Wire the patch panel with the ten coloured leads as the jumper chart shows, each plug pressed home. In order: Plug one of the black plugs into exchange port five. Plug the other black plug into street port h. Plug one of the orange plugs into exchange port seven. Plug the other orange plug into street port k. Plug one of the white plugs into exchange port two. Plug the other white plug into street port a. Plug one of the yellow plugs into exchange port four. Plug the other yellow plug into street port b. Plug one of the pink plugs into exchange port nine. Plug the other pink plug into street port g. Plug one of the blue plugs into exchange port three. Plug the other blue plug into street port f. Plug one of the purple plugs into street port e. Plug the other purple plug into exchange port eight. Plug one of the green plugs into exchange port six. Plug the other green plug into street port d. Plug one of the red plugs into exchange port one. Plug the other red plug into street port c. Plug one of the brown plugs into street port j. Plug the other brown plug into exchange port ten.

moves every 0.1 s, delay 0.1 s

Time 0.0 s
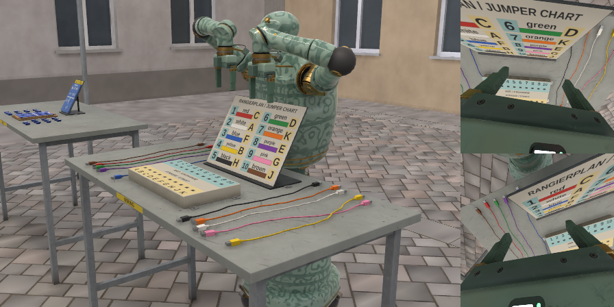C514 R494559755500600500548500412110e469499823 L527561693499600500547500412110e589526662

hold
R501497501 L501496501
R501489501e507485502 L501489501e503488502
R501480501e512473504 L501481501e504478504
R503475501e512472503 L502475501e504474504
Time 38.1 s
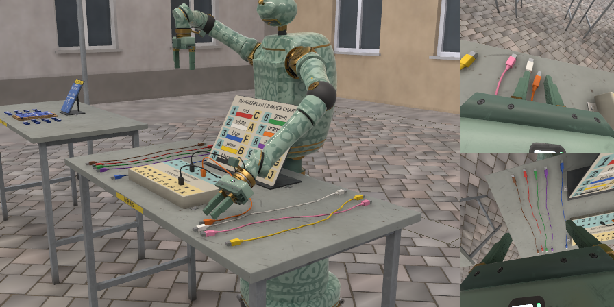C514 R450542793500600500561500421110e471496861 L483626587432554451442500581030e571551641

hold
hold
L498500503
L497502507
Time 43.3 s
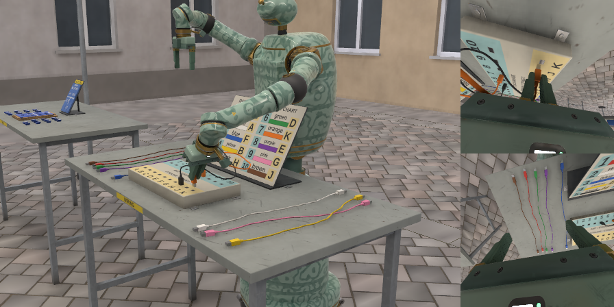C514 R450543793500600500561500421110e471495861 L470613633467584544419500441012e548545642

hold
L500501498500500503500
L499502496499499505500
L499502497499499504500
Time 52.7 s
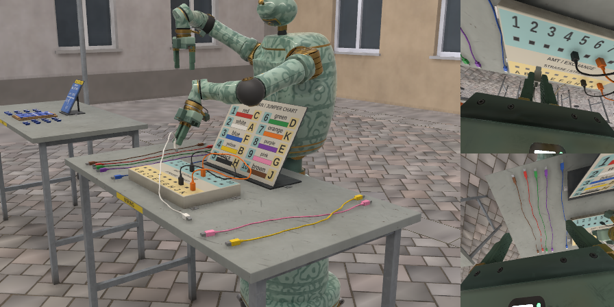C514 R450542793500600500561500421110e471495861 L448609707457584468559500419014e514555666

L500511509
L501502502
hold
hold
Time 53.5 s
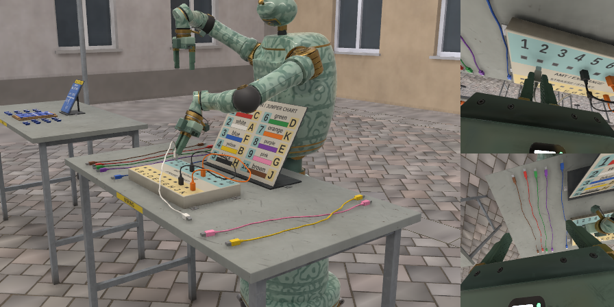C514 R450543793500600500561500421110e471496861 L448612709456584468559500420014e514557668

L502508500501502501500
L502508500501501501500
L501505500
L500507500
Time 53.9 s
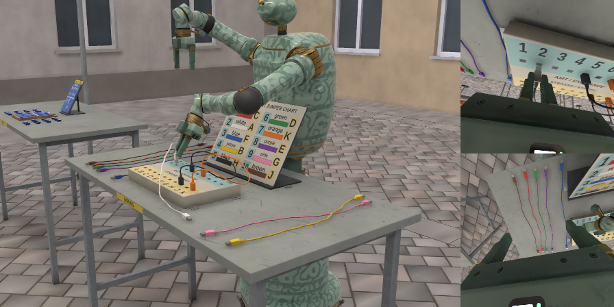C514 R450543793500600500561500421110e471496861 L449615709455584469558502419014e515559667

L501509501
L501506501
hold
hold
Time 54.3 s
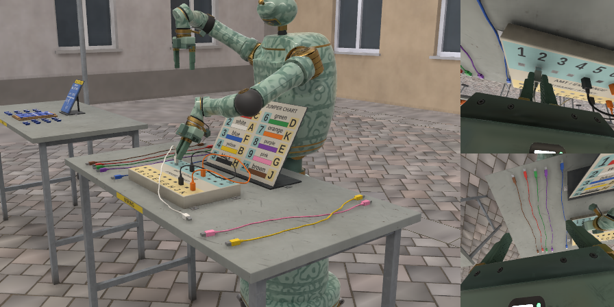C514 R450542793500600500561500421110e471496861 L448617709454583469558502419014e515560667

L499510500
L498516499
L498512499
L498510499
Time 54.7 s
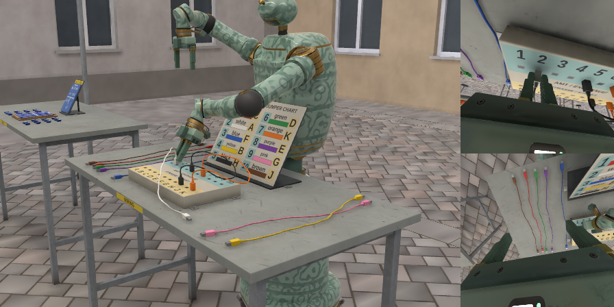C514 R450542793500600500561500421110e471496861 L448619708454583469558502419014e515561668

hold
hold
L498512498
L498516498
hold
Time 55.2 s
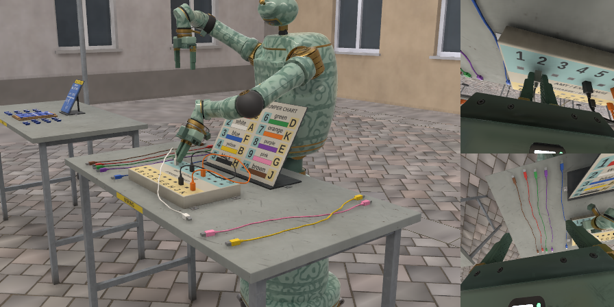C514 R451542793500600500561500421110e471496861 L448619708453582468558502419014e516562668

L497517498
hold
L498515499
hold
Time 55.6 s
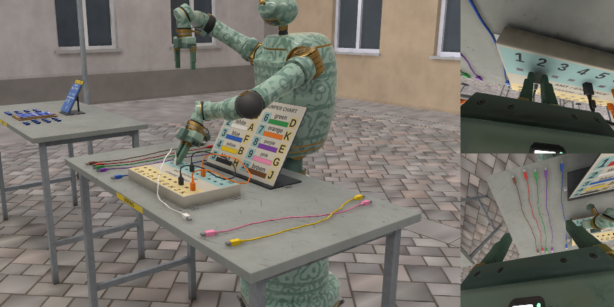C514 R451542793500600500561500421110e471496861 L448620708453582468558501419014e516562668

hold
L500504500
L502496501502500498513
L502494502
hold
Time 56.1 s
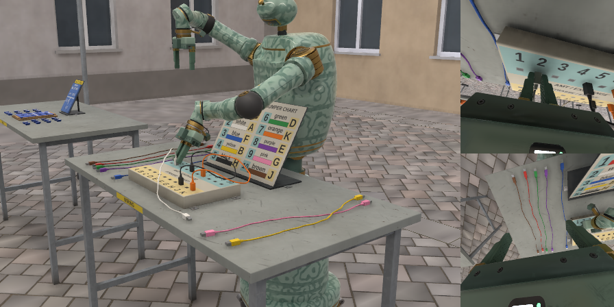C514 R449543793500600500561500421110e471496861 L448620708454583469558502419027e516562668

hold
L502496501
L508477504499501499500
L515455505497504497500
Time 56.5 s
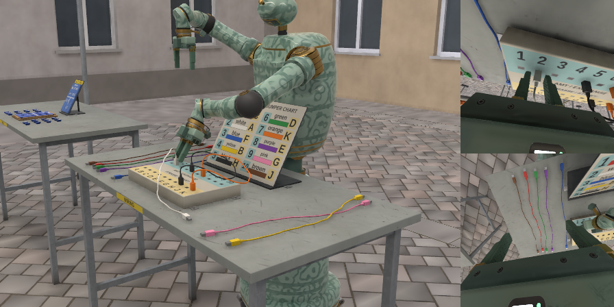C514 R450543793500600500561500421110e471496861 L450615709455584469558501418027e515560667

L515447495493511492500
L511449481488517488503
L507463464486521485500
L505479450485522484500
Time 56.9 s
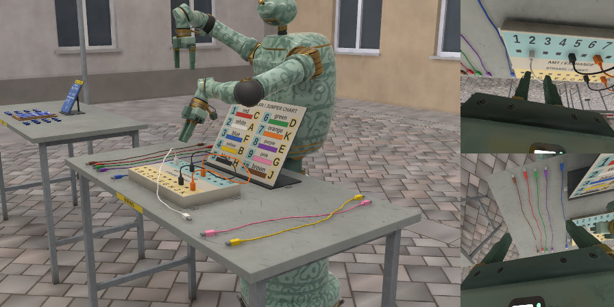C514 R450542793500600500561500421110e471495861 L455595704459585467540484410030e517546660

L505491443487521484500
L506497440488520484500
L506500439488520484500
L506501439489521484503
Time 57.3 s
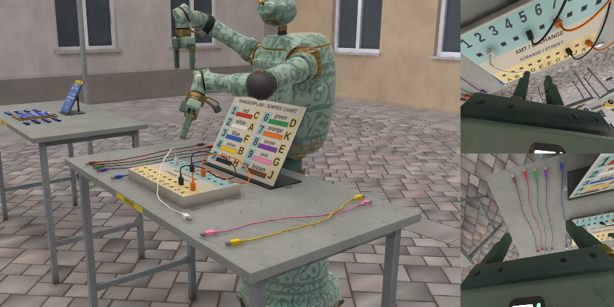C514 R450542793500600500561500421110e471496861 L458592679469587461503460408030e530544650

L506501440490521484500
L506501441490521484500
L505500440490521484500
L505500441491521484500
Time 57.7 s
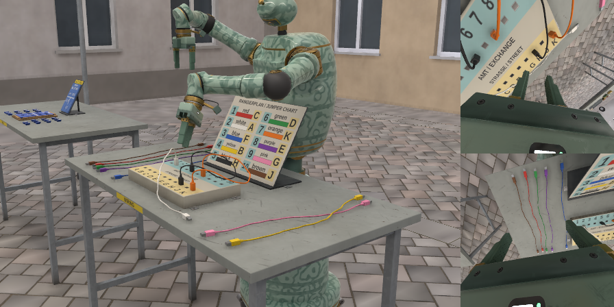C514 R450542793500600500561500421110e471496861 L460593652477587457464451420033e539543645

L506500441492521483500
L506501441492521483503
L506502441492522482500
L505505443493522481500e497498501
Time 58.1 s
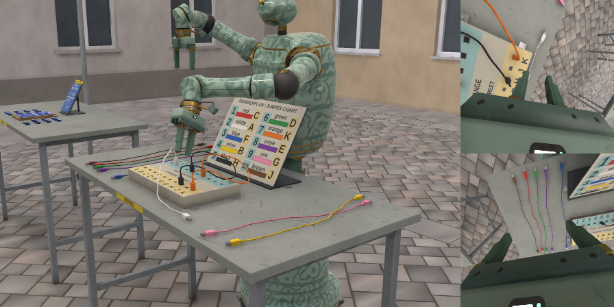C514 R450542793500600500561500421110e471496861 L463593626486587453430457443036e543543644

L505516449493522480500
L504528457493523480500
L503542469494523480500
L503550480495521481503
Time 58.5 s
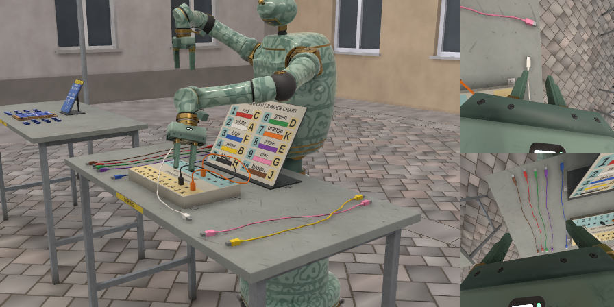C514 R450542793500600500561500421110e471496861 L465603604495585448406479475036e537547647

L502554489496517485500
L501552495497513489500
L500534499499507494500
L499512501
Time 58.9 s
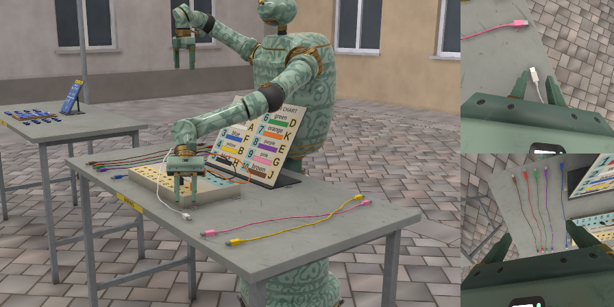C514 R450543793500600500561500421110e471496861 L466625599501583444400500497037e529556654

hold
L500500501
hold
hold
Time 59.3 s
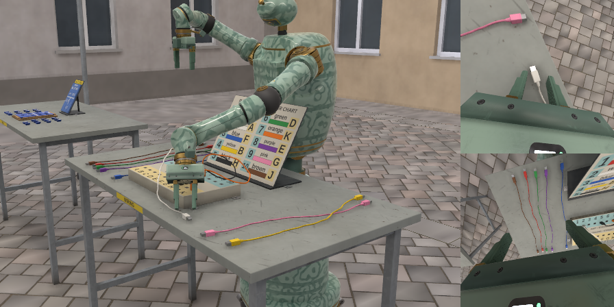C514 R450543793500600500561500421110e471496861 L466627599501583444400500498039e529557654

hold
hold
L500505501500501500500
L499510501
L500511501
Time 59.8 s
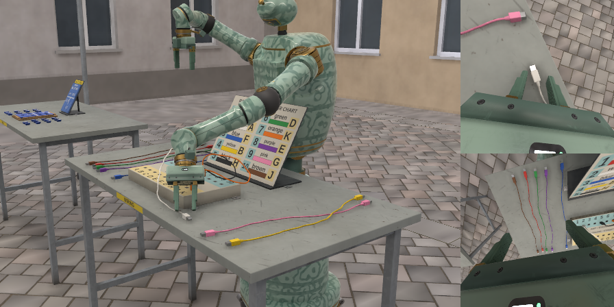C514 R450543793500600500561500421110e471496861 L465630599501583444400500499039e528558655

L500510501
L500507501
L501503500499500500461
L500501500
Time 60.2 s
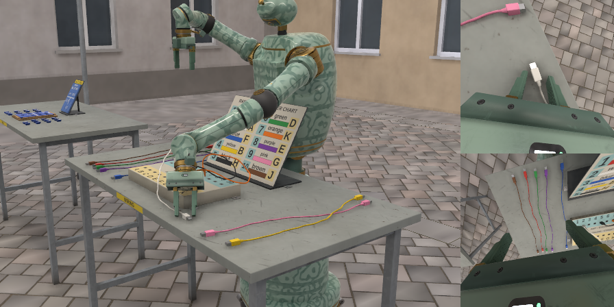C514 R450542793500600500561500421110e471496861 L465632599501583444400500499025e527560657

hold
hold
L500497501501500501500
L496478511501497504500
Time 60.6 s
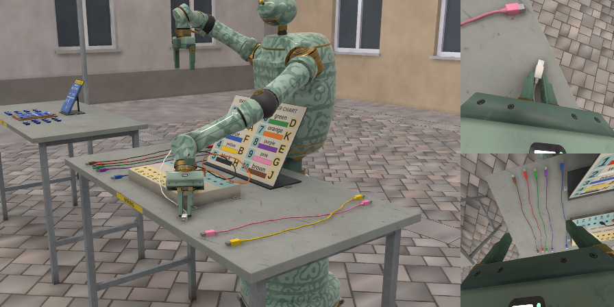C514 R450543793500600500561500421110e471496861 L465631600500583444400499498014e527559656

L492457521500492509500e518476479
L490447525501487516500
L489445526502483521500
L489447527503481523500
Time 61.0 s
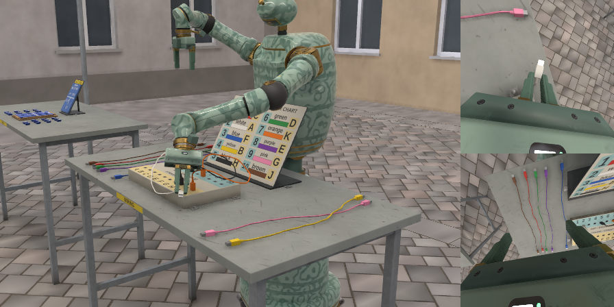C514 R450542793500600500561500421110e471496861 L461611610491583444405477481014e536549648

L487451529504480524500
L485457535505479525500
L483467540505480524500
L480478548506481524500
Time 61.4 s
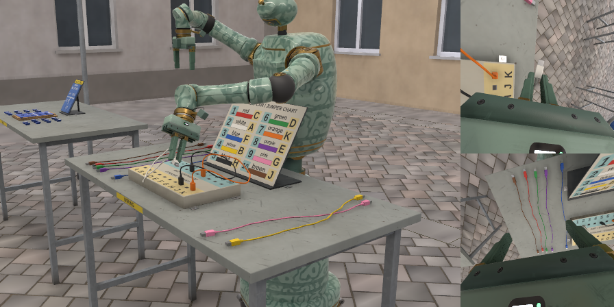C514 R450542793500600500561500421110e471496861 L455592625478580445429448453014e539545646

L479488553507481524500e486500507
L479494554508482523500
L479497556509482523500
L479498557510482523500
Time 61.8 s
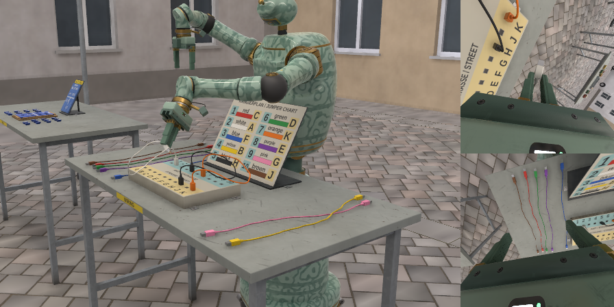C514 R450543793500600500561500421110e471495861 L444589652463576446473436428014e531547650

L478497555510483523500
L478497556511484524500
L479497557512484524500e474511524
L479496556513484523500
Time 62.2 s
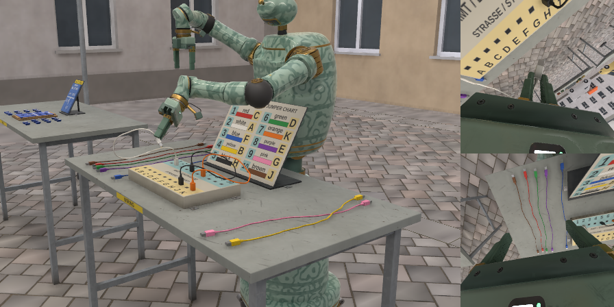C514 R450543793500600500561500421110e471495861 L435588674452570448509445417014e520552659

L479498555513485522500
L480504550514485523500
L482511543516485524500
L485524530516486524500e495522522
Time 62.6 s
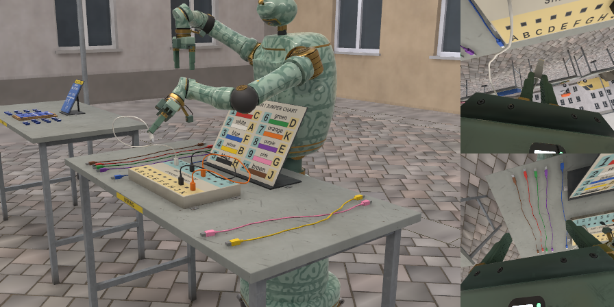C514 R450543793500600500561500421110e471495861 L424591698439561450548478415014e510560673

L488537517515488522500e502523516
L491547506511492515500e506522511
L494550499506497507500e505518509
L497533497502499503500e504510504
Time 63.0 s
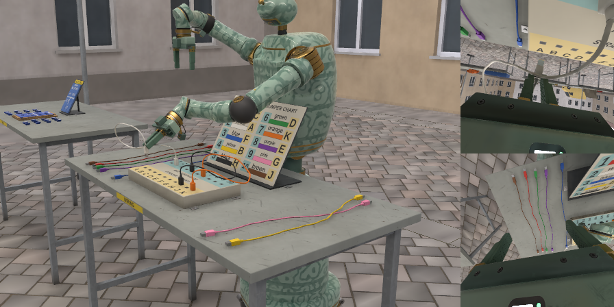C514 R450543793500600500561500421110e471495861 L420609700433556451559499419014e511569680

L500512497
L501502498
hold
hold
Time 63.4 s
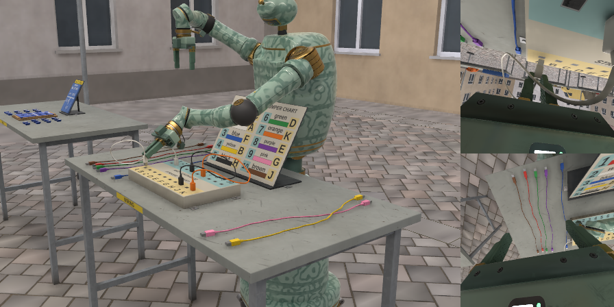C514 R450542793500600500561500421110e471495861 L420612700433556451559500419014e512570680

L501500500
hold
hold
hold
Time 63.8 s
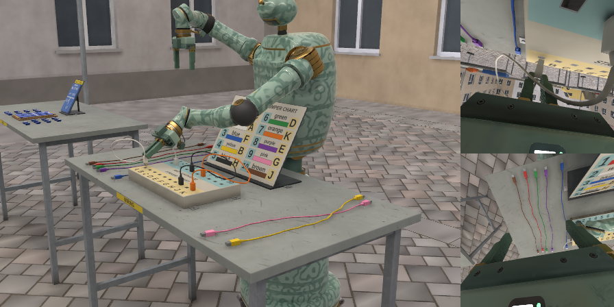C514 R450543793500600500561500421110e471495861 L420612700433556451559500419014e512570680

hold
hold
hold
L500499498503501502500
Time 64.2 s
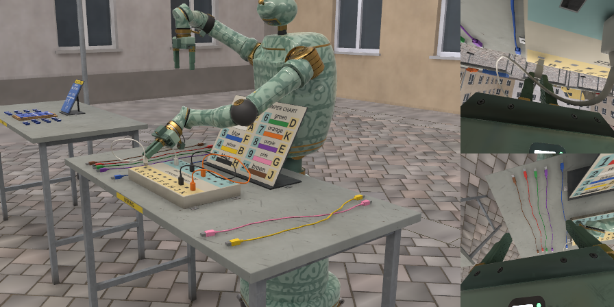C514 R450543793500600500561500421110e471495861 L420612700433556451559500419014e512570680

L500498497505502504500
L500500498
L500503500501501501500
L501507501
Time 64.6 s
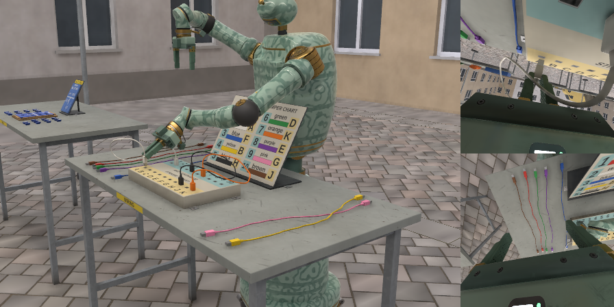C514 R450543793500600500561500421110e471495861 L420613699430555455557506418014e513570678

L501509500
L501506500
hold
hold
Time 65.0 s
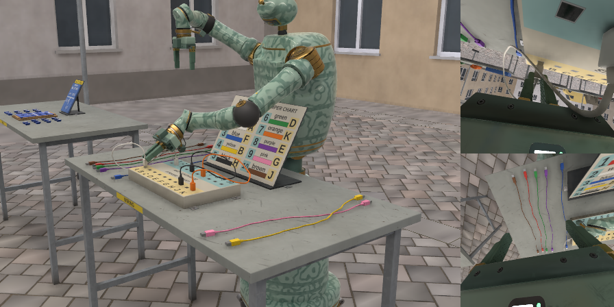C514 R450542793500600500561500421110e471495861 L420614699430555455557506418014e514571678

hold
hold
hold
L499507500
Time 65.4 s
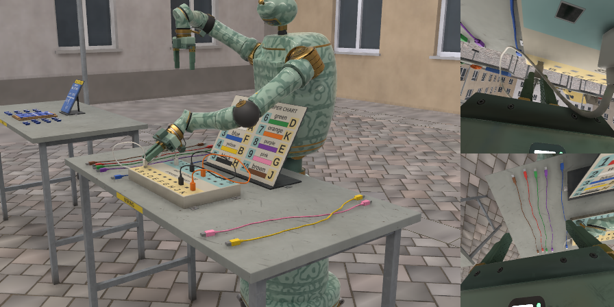C514 R450543793500600500561500421110e471495861 L420615699430555455557506418014e514571678

L498511499500500499500
L498508499
L498508499
hold
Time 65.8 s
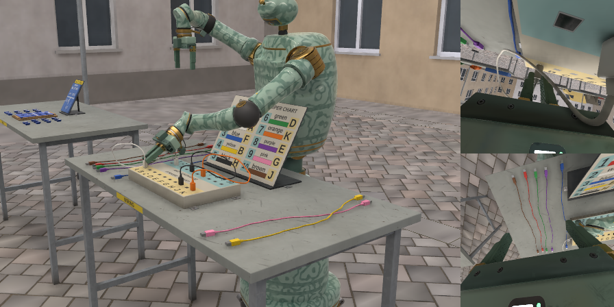C514 R450542793500600500561500421110e471495861 L420617699430555454558505418014e514572679

hold
hold
L498508499
L497511498
L497512498
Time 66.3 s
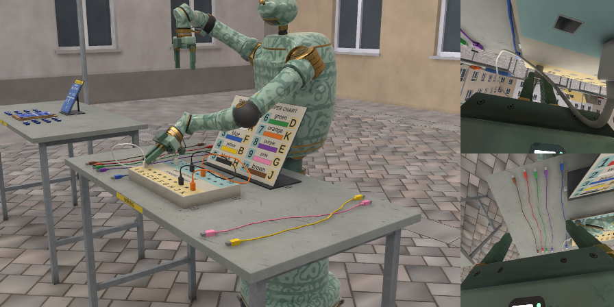C514 R451542793500600500561500421110e471495861 L420617699430554454558505418014e513572680

hold
hold
L499505499
L501500500502501498513
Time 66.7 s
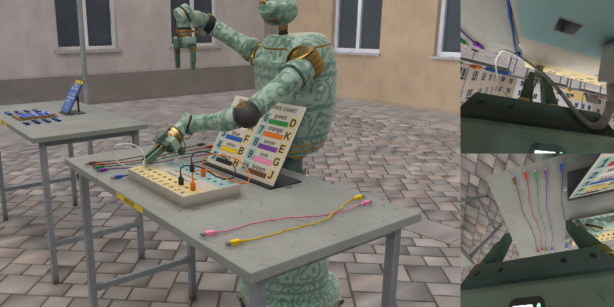C514 R450543793500600500561500421110e471496861 L420617699430555454557505418016e514572680

L501498501
hold
hold
L503496501e499496497
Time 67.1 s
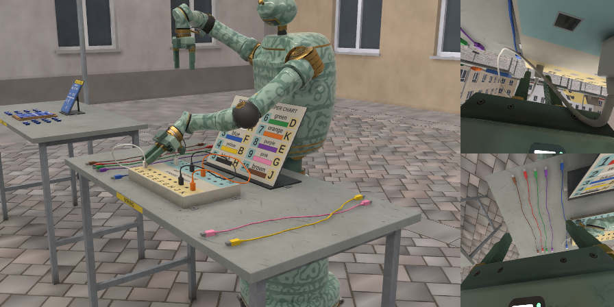C514 R450542793500600500561500421110e471495861 L420616699430556455557505418027e514572679

L515480507501500499500e503496491
L528462513502499497500e508497486
L533454507505499493500e508492483
L534453498509500488500e508486479
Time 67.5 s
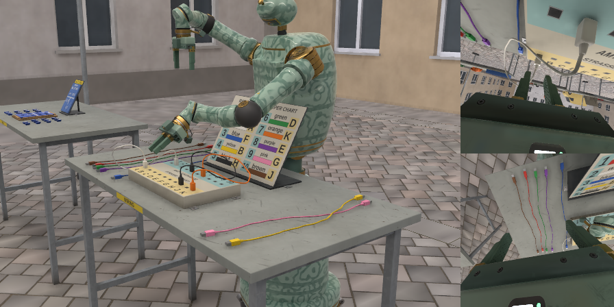C514 R450542793500600500561500421110e471495861 L431602703433561457557506418027e516570673

L539464486510500485500e513485473
L548477477510500483500e522486467
L554489473510500484500e531486465
L556498472510499485500
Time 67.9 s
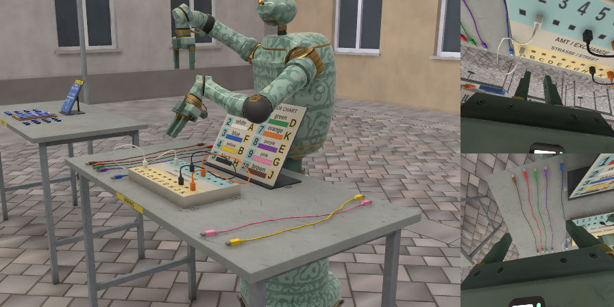C514 R450542793500600500561500421110e471495861 L454592694451582471558506419027e526563659

L557502472510499485500
L557503472510500485500
L557502472510500485500
L559502472510500484500
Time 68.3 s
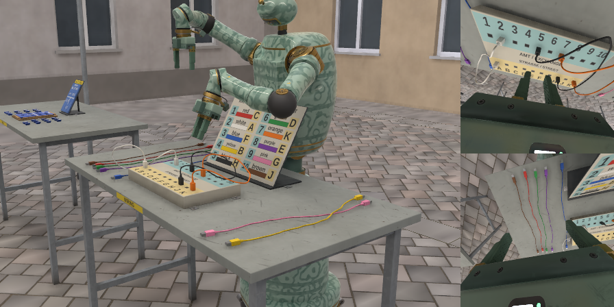C514 R450543793500600500561500421110e471495861 L479593682470594484559505419027e547556646

L559501472510500484500
L559501472510500485500
L557501472509500485500
L558500472509500485500
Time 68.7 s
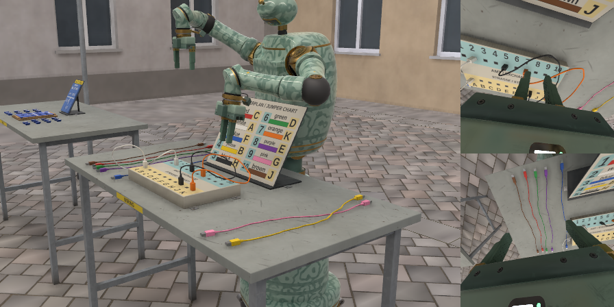C514 R450542793500600500561500421110e471495861 L501594671489599497559504420027e571543639

L558500472510500485500
L558499473510500485500
L559499472510500485500
L558499473510500485500
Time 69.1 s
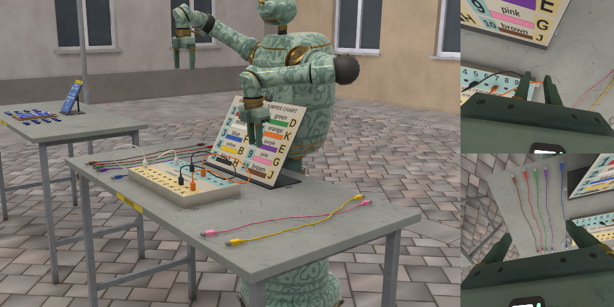C514 R450542793500600500561500421110e471495861 L526594660510599512560504420027e591527642

L559501474510500485500
L559504476509500485500
L560508479509500485500e515485509
L562512482510500485500e511491507
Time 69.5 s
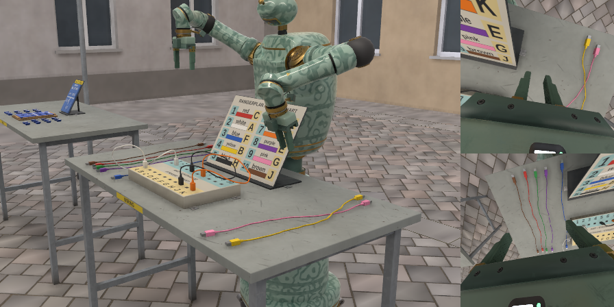C514 R450543793500600500561500421110e471495861 L556597649533590528561503421027e601517646

L561515485510500485500
L560516487509500485500
L561517488509501485500
L559518488509501485500
